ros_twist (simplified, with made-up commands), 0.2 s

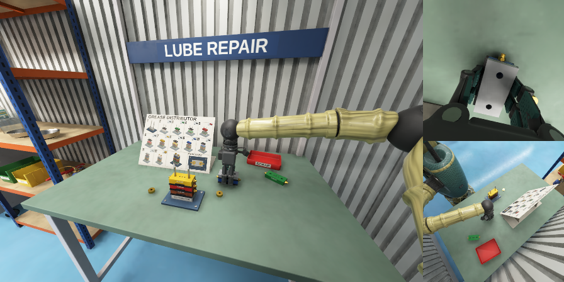R 689 -96 30, -1 0 -100, -96 26 1, 52. Base. Camera 144 -3 435, 93 -2 -38, -3 -100 0

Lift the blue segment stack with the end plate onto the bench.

twist: {linear: {x: -0.002, y: 0.003, z: -0.022}, angular: {x: 0.00, y: 0.00, z: 0.00}}
gripper: {position: 0.042}
cmd_vel: {linear: {x: 0.000, y: 0.000}, angular: {z: 0.00}}
